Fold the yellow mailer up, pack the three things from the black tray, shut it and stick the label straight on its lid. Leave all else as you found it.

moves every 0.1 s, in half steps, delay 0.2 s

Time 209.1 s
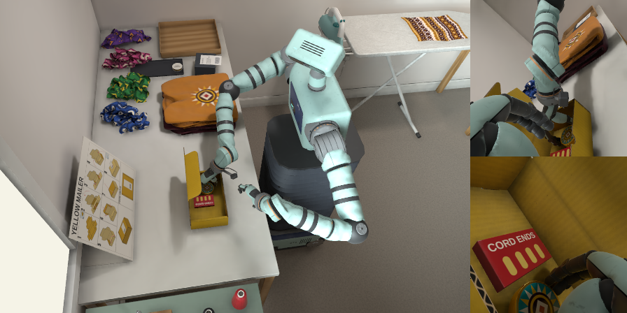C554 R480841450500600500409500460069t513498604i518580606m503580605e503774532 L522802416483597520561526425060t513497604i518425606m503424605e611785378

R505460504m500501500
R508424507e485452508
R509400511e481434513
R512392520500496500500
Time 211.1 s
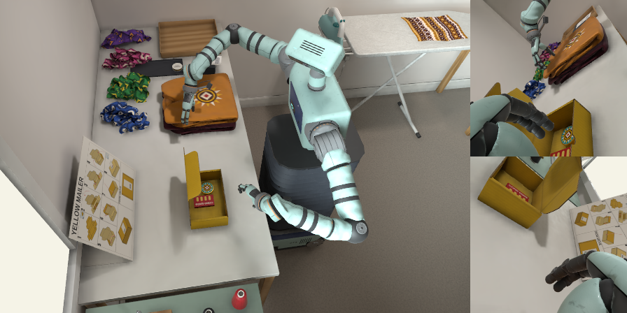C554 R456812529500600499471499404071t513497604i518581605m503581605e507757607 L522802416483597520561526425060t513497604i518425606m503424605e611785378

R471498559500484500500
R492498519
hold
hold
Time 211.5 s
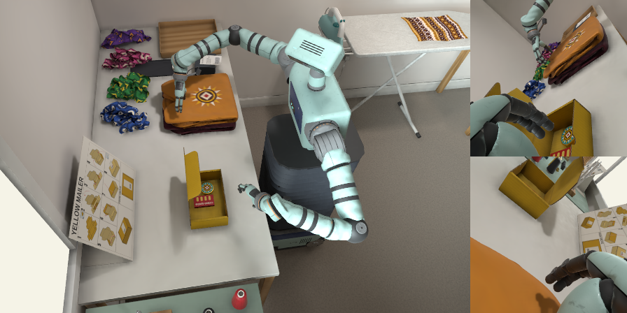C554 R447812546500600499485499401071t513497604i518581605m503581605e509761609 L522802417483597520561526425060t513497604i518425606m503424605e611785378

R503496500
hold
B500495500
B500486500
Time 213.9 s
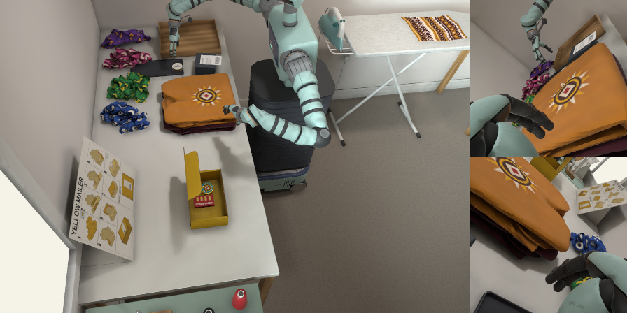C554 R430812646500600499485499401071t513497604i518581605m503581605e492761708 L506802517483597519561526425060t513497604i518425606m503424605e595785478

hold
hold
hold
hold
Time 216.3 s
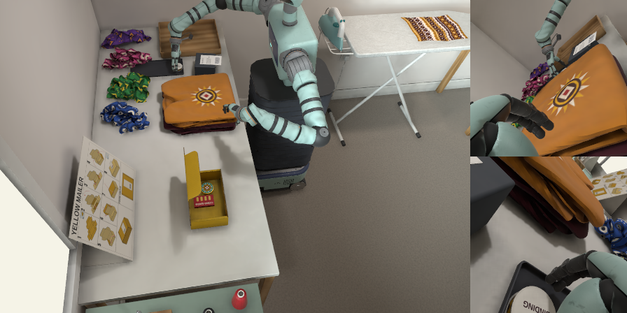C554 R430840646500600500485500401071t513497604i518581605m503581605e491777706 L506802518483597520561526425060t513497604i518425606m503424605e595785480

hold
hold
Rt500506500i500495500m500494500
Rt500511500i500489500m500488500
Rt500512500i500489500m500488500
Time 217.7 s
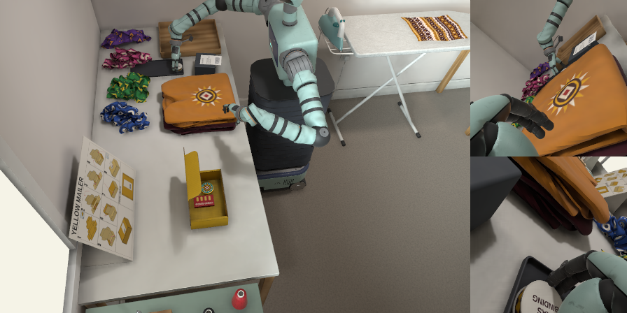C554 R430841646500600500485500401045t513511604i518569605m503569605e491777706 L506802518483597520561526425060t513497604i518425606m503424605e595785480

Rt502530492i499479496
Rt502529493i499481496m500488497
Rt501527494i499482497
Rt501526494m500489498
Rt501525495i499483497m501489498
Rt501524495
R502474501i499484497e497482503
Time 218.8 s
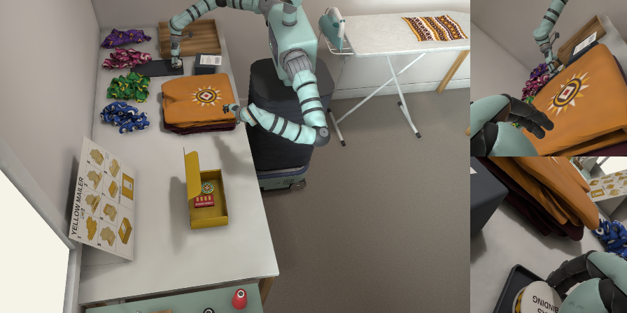C554 R430832646500600500485500401045t513511605i518568605m503568605e490773707 L506802518483597520561526425060t513497604i518425606m503424605e595785480

R518416460498514499500
R528442434500524500500
R537470411500530500500
R543490397500534500500
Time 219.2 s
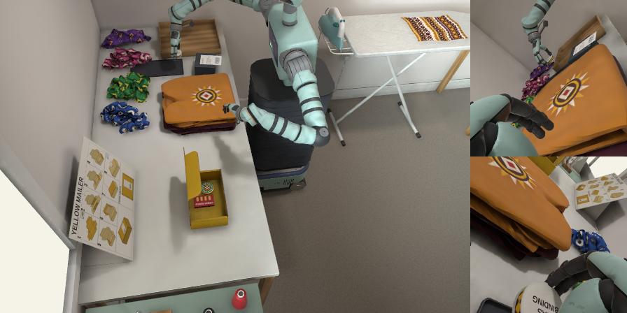C554 R433813640500600500478500403045t513511605i518568605m503568605e491762710 L506802519483597520561526425060t513497604i518425606m503424605e595785480

R546496392498536499500e471472454
R547496393498536499500e467474443
R547494393499538502500e465486430
R546494394499538502500
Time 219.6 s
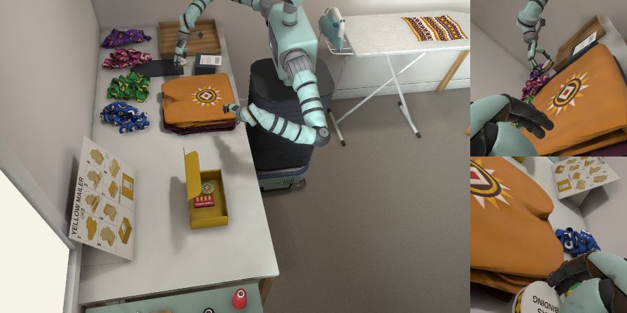C554 R442812617500600501454501411045t513511605i518568605m504568605e486755704 L506802518483597520561526425060t513497604i518425606m503424605e595785480

R544494393497538500500
R544496393498538499500
R546496394500536500500
R546496394499536502500
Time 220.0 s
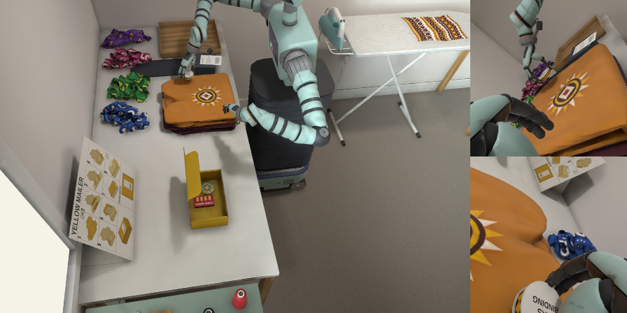C554 R453811591501600501428501430045t513511605i518568605m504568605e477753680 L506803518483597520561526425060t513497604i518425606m503424605e595785480

R546496394499538502500
R536496421499530502500
R518496463
hold
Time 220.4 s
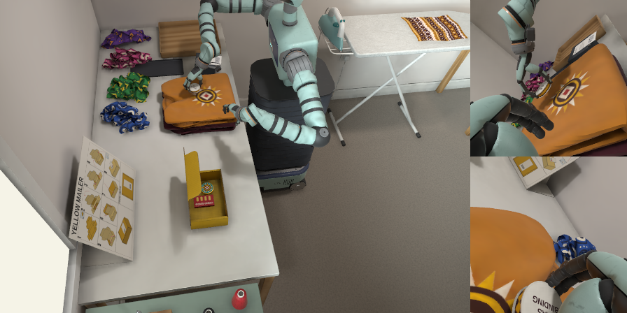C554 R462811569500600501413500451045t513511605i518568605m504568605e477752654 L506803518483597520561526425060t513497604i518425606m503424605e595785480

hold
hold
Rt502525495m500489498
hold
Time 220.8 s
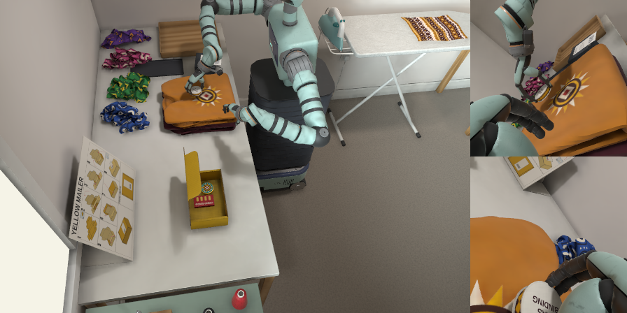C554 R462811568500600500412500452045t513511605i518568605m504568605e477752653 L506802519483597520561526425060t513497604i518425606m503424605e595785480

B500504500
B500510500
B500517500
B499525500
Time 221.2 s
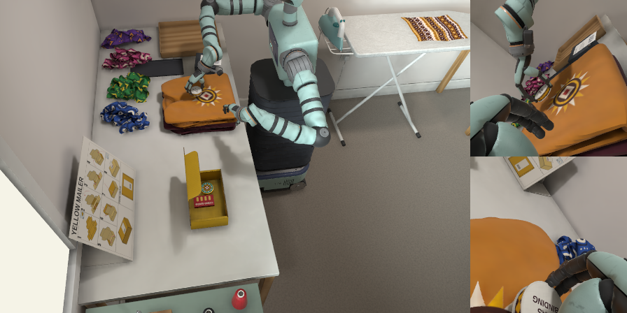C554 R463811567500600500412500452045t513511605i518568605m503568605e477752652 L506802518483597520561526425060t513497604i518425606m503424605e595785480

B499532500
B499538500
B499545500
B499550500
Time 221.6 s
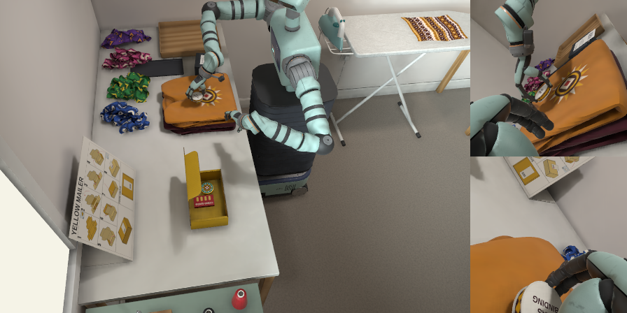C554 R465811555500600500412500452045t513511605i518568605m503568605e479752642 L508802506483597520561526425060t513497604i518425606m503424605e597785470

B499555500
B499560500
R503496500 B498564500
B498567500
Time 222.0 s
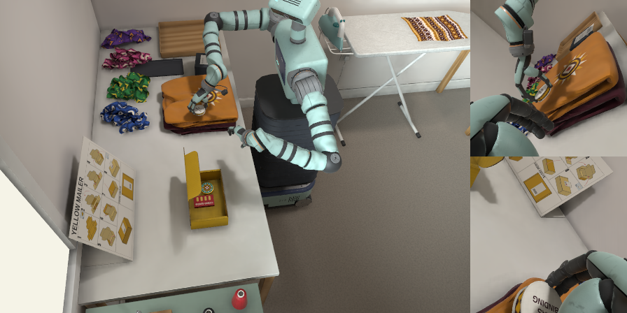C554 R469811533500600500412500452045t513511605i518568605m503568605e483752621 L512802483483597520561526425060t513497604i518425606m503424605e601785449

B498569500
B498570500
B499571500
B499571500
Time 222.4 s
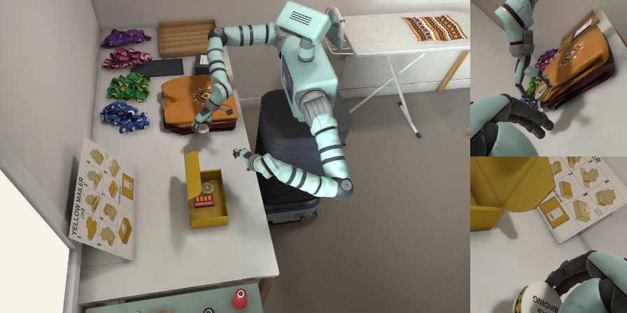C554 R475811503500600500412500452045t513511605i518568605m503568605e488752592 L518803454483597520561526425060t513497604i518425606m503424605e606785420

B498571500
B498569500
B498567500
B499564500
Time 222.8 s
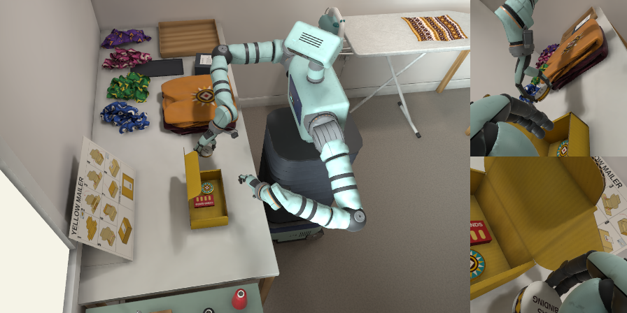C554 R481811469500600500412500452045t513511605i518568605m503568605e496752554 L524803419483597520561526425060t513497604i518425606m503424605e613785382

B499560500
B499556500
B499551500
B499545500
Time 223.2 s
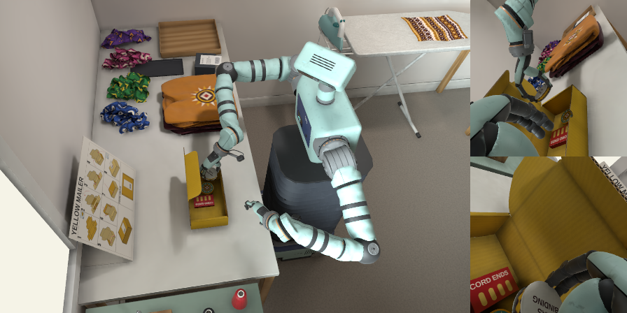C554 R485811446500600500412500452045t513511605i518568605m503568605e499752534 L529803396483597520561526425060t513497604i518425606m503424605e617785361

B499539500
B499532500
B499525500
B499519500
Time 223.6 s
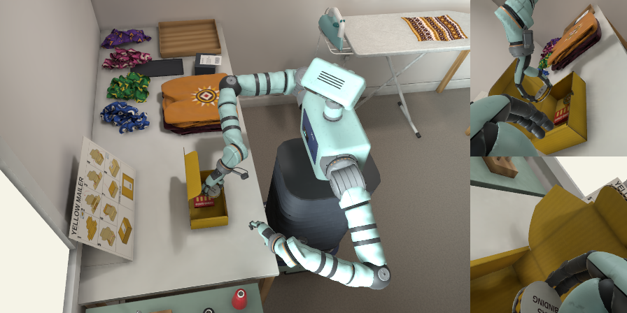C554 R489811425500600500412500452045t513511605i518568605m503568605e504752511 L533803376483597520561526425060t513497604i518425606m503424605e621784338

B500512500
hold
hold
hold
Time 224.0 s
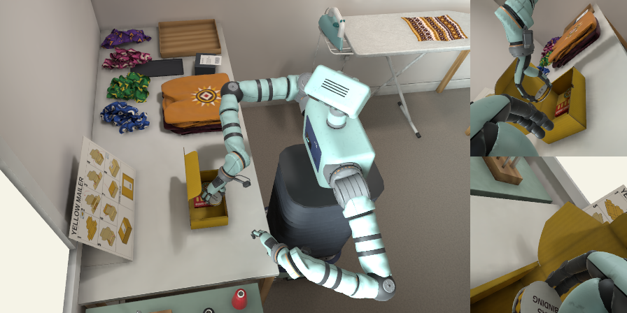C554 R490811420500600500412500452045t513511605i518568605m503568605e505752506 L534803370483597520561526425060t513497604i518425606m503424605e622784333

hold
hold
hold
hold
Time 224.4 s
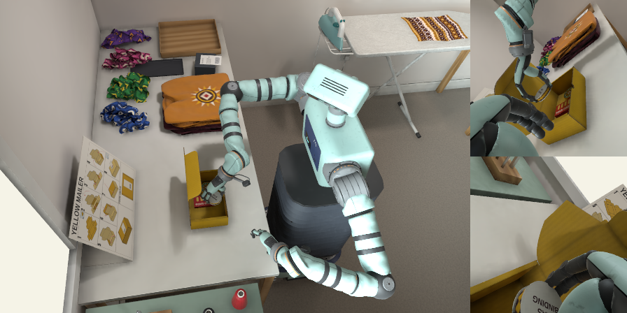C554 R490811421500600500412500452045t513511605i518568605m503568605e505752505 L533802371483597520561526425060t513497604i518425606m503424605e622785333

hold
R500504503
R494542498
R488582492
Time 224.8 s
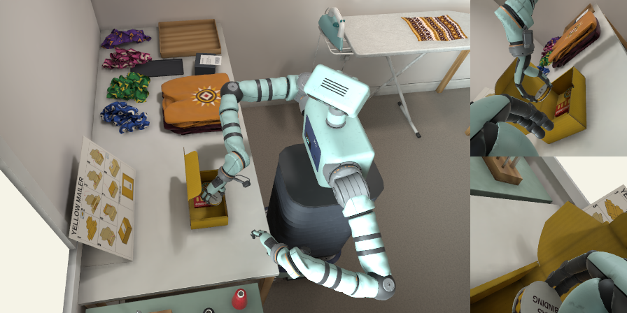C554 R490811420500600500412500452045t513511605i518568605m503568605e505752505 L533803371483597520561526425060t513497604i518425606m503424605e622785333

R491600495
R497600497
R502586501497500500500
R502566504
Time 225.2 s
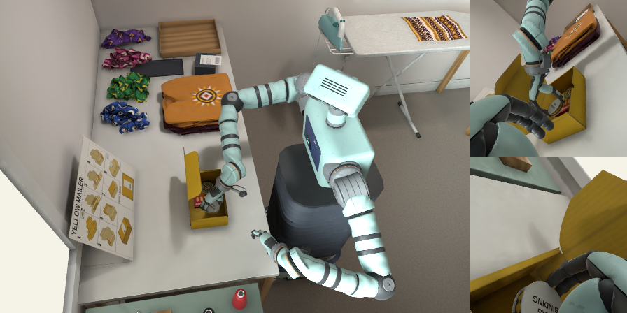C554 R488832419500600501412500452045t513511605i518568605m503568605e506767502 L533803371483597520561526425060t513497604i518425606m503424605e622785333

R502536504
hold
hold
hold
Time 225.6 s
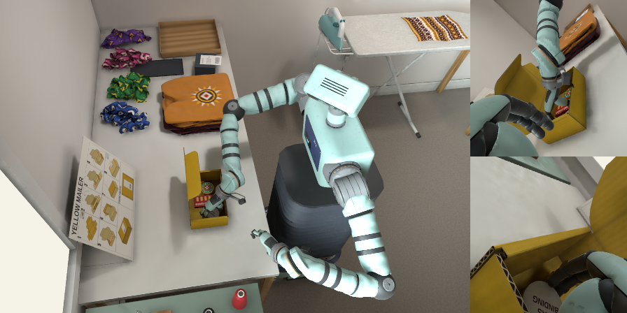C554 R488841419500600500412500452045t513511605i518568605m503568605e508773502 L533802371483597520561526425060t513497604i518425606m503424605e622785333

Rt501512499i499492499m501495499 Lt500499500i500501499m500501500
Rt499500500i500499500m500499500
Rt500499500i500501500m500501500
Rt500499500i500502500m500502500
Rt500499500i500502500m500503500
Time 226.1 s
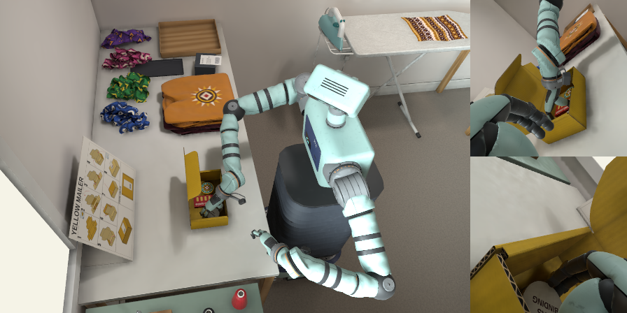C554 R488841419500600499412500452047t513509605i517568605m503569605e508773502 L533803371483597520561526425059t513496604i518426605m503424605e622785333

Rt500498500i500503500m500503500
Rt500492500i500508500m500508500
Rt500493500m500506500
Rt500496500i500504500
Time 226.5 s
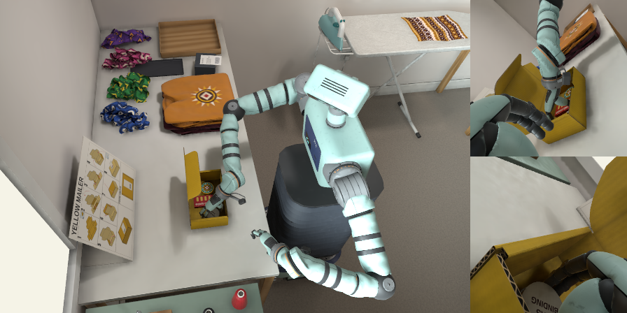C554 R488841419500600499412500452053t513506605i518572605m503572606e508773502 L533802371483597520561526425058t513496604i518426605m503425605e622785333

hold
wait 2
R500474500e495480496
R496434499e491454498
R496406499e490440502
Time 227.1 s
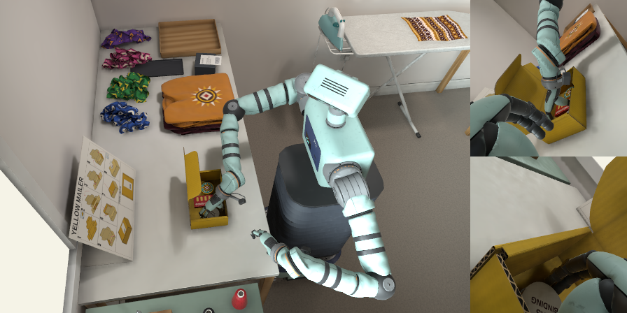C554 R488841419500600499412500452064t512501605i518577605m503577606e508773502 L533802371483597520561526425058t513496604i518426605m503425605e622785333

R500396500
R501414527500488506500
R497446574497468516500
R494468608495452522500
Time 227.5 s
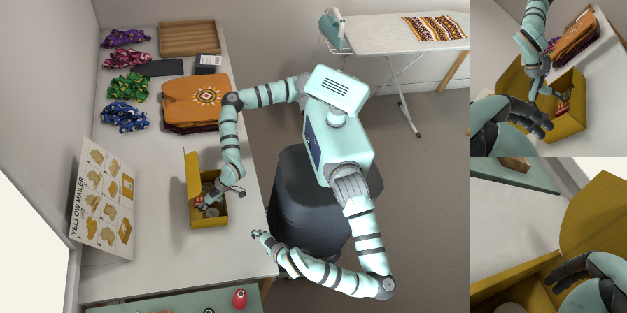C554 R487824418500600499412500452064t512501605i518577605m503577605e505761503 L533803371483597520561526425058t513496604i518426605m503425605e622785333

R494476618495448525500
R493478615496448526500 L485496505499510507500
R492478611495446527500e541474640 L454496508499526520500
R485478600495444527500e549464621 L431496510498536527500
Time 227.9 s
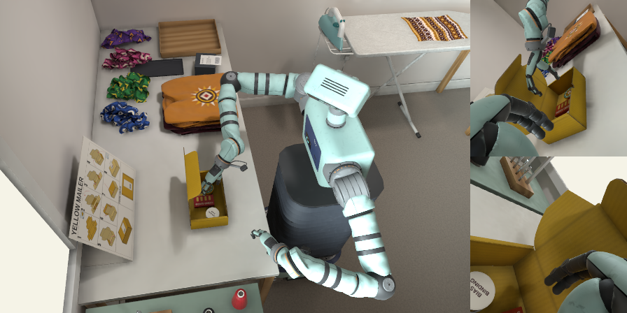C554 R485814440483598492436483425064t512501605i518577605m503577605e506757538 L533802371483596520560526424058t513496604i518426605m503425605e621785333

R478480587496444526500e548454591 L424496512498540530500
R473482572495444525500e536434550 L424494512498540533500
R469484561493444526500 L427494511498540533500
R465480557492444528500 L427494511497540531500
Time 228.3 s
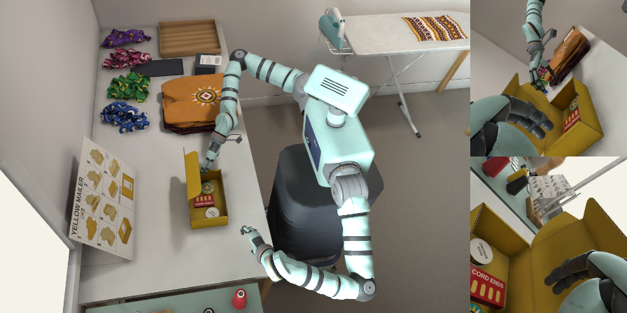C554 R480810460469593479477471407064t512501605i518577605m503577605e516746558 L517802373470592526531535411058t513496604i518426605m503425605e601792334

R462480554494446529500 L426496513497540531500
R462482554495446527500 L424496512497540531500
R463484555496444526500 L424496512497540531500
R463486555498444527500 L423494513497540531500
